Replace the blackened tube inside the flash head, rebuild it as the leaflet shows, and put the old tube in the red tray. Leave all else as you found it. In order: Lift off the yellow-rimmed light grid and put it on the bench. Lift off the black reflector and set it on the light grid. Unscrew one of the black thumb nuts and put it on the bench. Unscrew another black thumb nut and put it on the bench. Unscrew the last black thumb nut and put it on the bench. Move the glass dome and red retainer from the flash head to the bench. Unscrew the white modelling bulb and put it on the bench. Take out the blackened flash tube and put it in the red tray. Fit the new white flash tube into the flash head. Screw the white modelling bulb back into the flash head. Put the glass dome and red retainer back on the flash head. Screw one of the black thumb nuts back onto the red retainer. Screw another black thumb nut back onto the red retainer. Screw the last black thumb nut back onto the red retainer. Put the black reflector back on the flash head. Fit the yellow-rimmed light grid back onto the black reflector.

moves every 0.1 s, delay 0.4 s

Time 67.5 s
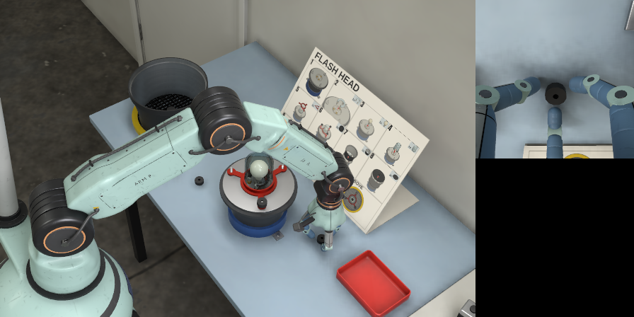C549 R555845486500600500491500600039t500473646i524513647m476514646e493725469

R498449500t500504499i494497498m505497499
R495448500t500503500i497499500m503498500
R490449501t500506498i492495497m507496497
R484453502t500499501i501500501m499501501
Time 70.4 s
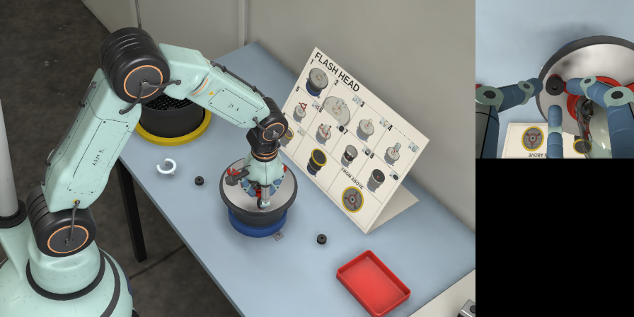C549 R516810490500600500491500600032t500476647i520512646m480512646e459688465

R502500508500500500500t500512495i486492492m519490490
R516500507t500516492i481489488m524486486
R523500505t500498501i506503503m497501501
R523499502m489502505
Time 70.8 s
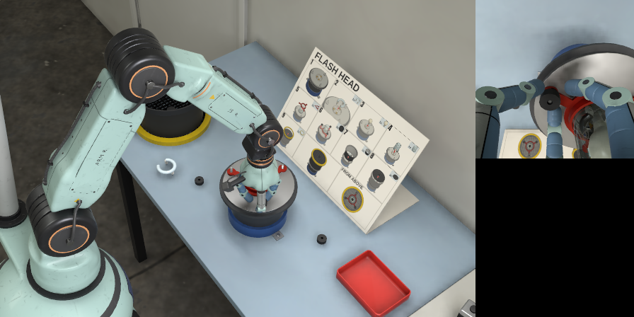C549 R512813491500600500491500600029t500479646i518510646m478512647e458688466

R520499496i512509508m483501507
R506501485t500504499i505506503m491502503
R495500477i501502501m499500500
R488500483i499496500
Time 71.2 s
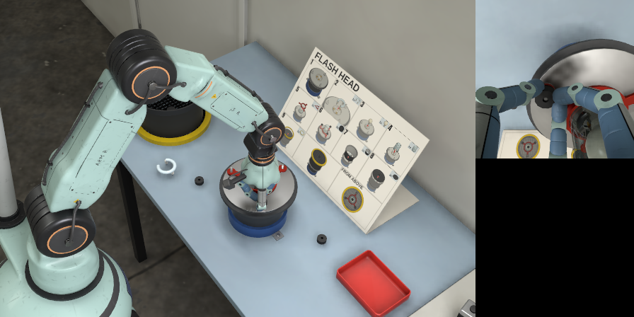C549 R516813492499600500492500600019t500475647i514505643m491510642e461690467

R486501494i497491499
R485500509i496494499
R484500517i497496498
R492500517m505502499
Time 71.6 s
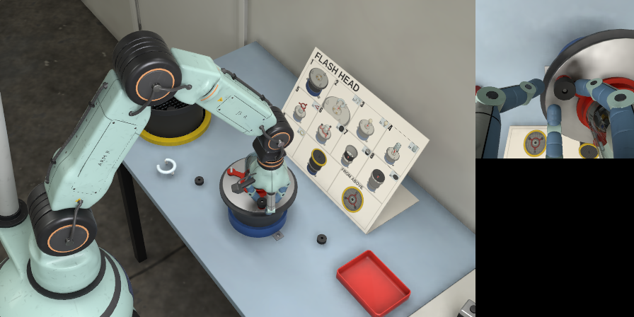C549 R518813486500600500492500600035t500479647i524520649m480511647e460688464

R502500513i498499499m512504498
R514500509m511501498
R522500505m505501499
R521500500m501500500
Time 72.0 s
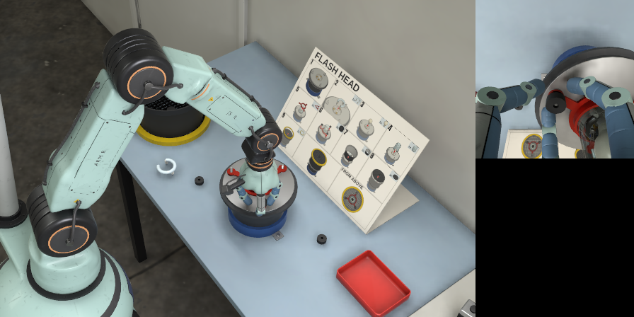C549 R513813490501600500491500600034t500479647i520511647m471508648e458687466

R512501493t500507498m498500500
R501500483
R493499477t500501500
R488500483t500499500i498494499
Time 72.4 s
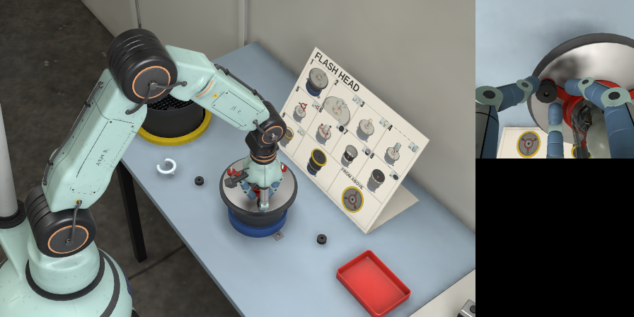C549 R518813493500600500491500600029t500474648i518511647m483511646e462690467

R486501493i496488498
R485500508i495490497
R484500517i500496499m501500500
R492500517i501499500m505501500
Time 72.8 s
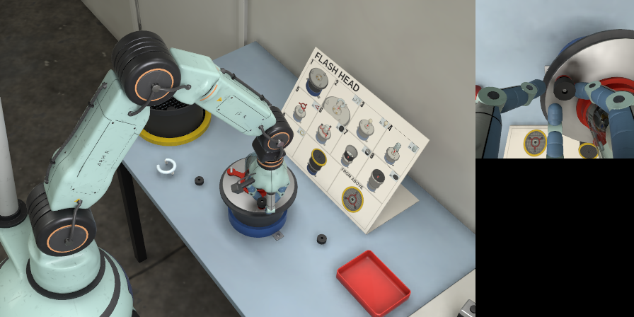C549 R518813487500600501491499600032t500480646i522521648m482511646e460688464

R502501514m512504499
R514500509m511500498
R522500504m505501499
R521500499t500505499m500500499
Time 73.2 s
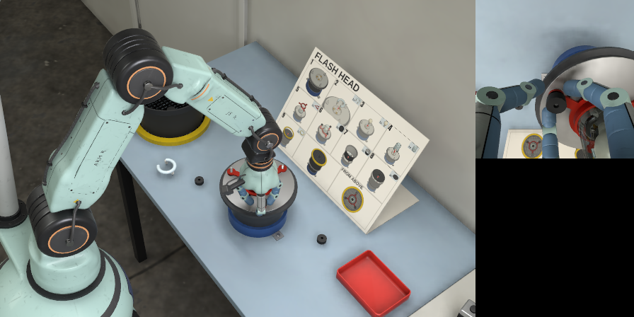C549 R513812490501600500491500600032t500478646i517509646m472509648e458687466

R512501493t500507498m498500500
R500500484
R493499477t500501500
R489500483t500499500i499495499
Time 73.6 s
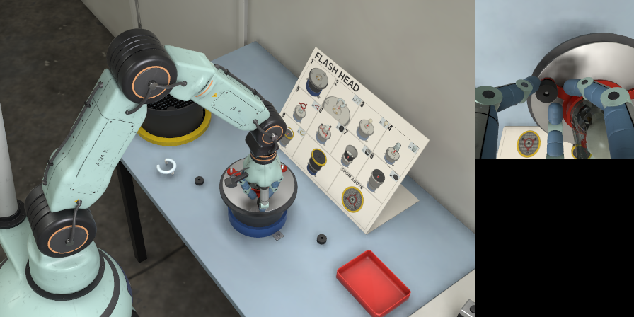C549 R518812492500600500491500600028t500474648i518510646m483511646e462690467

R486501494i496488498
R484500508t500499500i495490497
R484500516i499496499
R492500517i501499500m505502499
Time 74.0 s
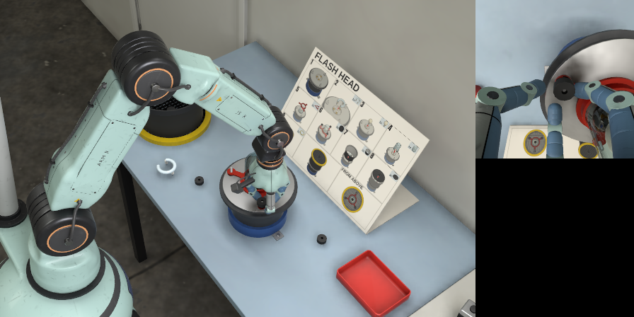C549 R518812487500600501491499600032t500479646i522521648m482511646e460688464

R502501514m511502498
R514500509m511501498
R522500504m505501500
R521500499t500506499m501501501
